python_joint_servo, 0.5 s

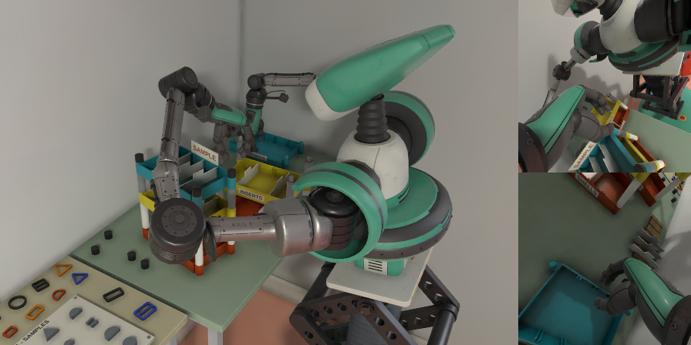R joints 97 56 -100 62 108 -78 -86, 550 -427 64, -1 -40 -92, 2 92 -40, 30, tips 15 24 124, 24 69 126, 7 69 126, -10 40 66, -21 39 59. L joints 102 49 -63 108 139 -94 -56, 342 91 349, -3 -9 -100, 61 79 -9, 24, tips 15 -28 124, 24 -66 125, 6 -66 125, -10 -40 66, -21 -40 59. Torso joints 221. Base. Camera -197 1023 978, 38 -75 -53, -88 -47 3
right.servo_j([1.686, 0.975, -1.749, 1.074, 1.893, -1.357, -1.503])
right.gripper.move(0.030)
right.move_thumb(0.015, 0.024, 0.124)
right.move_index(0.024, 0.069, 0.126)
right.move_middle(0.007, 0.069, 0.126)
right.move_ring(-0.010, 0.040, 0.066)
right.move_little(-0.021, 0.039, 0.059)
left.servo_j([1.772, 0.861, -1.103, 1.892, 2.422, -1.633, -0.970])
left.gripper.move(0.024)
left.move_thumb(0.015, -0.028, 0.124)
left.move_index(0.024, -0.066, 0.125)
left.move_middle(0.006, -0.066, 0.125)
left.move_ring(-0.010, -0.040, 0.066)
left.move_little(-0.021, -0.040, 0.059)
torso.move(0.221)
base.move(0.000, 0.000, 0.000)

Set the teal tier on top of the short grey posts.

right.servo_j([1.655, 0.960, -1.786, 1.052, 1.926, -1.297, -1.532])
right.gripper.move(0.017)
right.move_thumb(0.015, 0.031, 0.124)
right.move_index(0.024, 0.061, 0.126)
right.move_middle(0.007, 0.061, 0.126)
right.move_little(-0.021, 0.040, 0.059)
left.move_little(-0.022, -0.040, 0.059)
